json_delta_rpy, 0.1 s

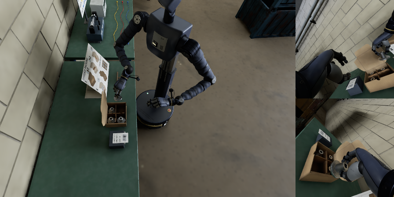R 519 -51 169, 51 -4 -86, 79 42 44, 26, tips 14 26 124, 23 66 125, 6 67 125, -10 43 56, -22 42 51. L 443 221 240, 69 -48 -55, -45 31 -84, 33, tips 15 -23 124, 24 -71 125, 6 -70 125, -10 -40 66, -22 -40 59. Base. Camera 936 544 1284, -43 -30 -85, -66 75 7

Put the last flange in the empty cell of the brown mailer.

{"right": {"position": {"x": 6.2, "y": 14.2, "z": -11.1}, "rotation": {"roll": -2.1, "pitch": 2.3, "yaw": -1.4}, "grip": 0.11}}
